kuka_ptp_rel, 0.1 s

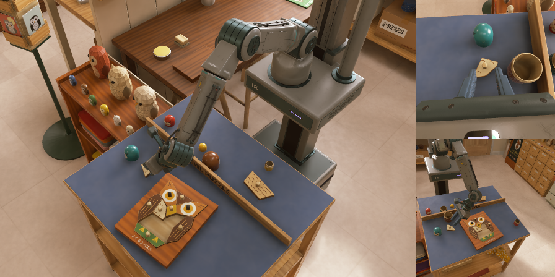R joints -4 56 5 78 -50 60 -56, 679 -57 66, 5 -61 -79, -100 -8 0, 34. Torso joints 524. Camera 1075 624 1144, -43 -45 -78, -73 68 1

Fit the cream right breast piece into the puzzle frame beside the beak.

PTP_REL {A1 0.17, A2 0.26, A3 -0.10, A4 -0.04, A5 -0.13, A6 -0.31, A7 0.01}
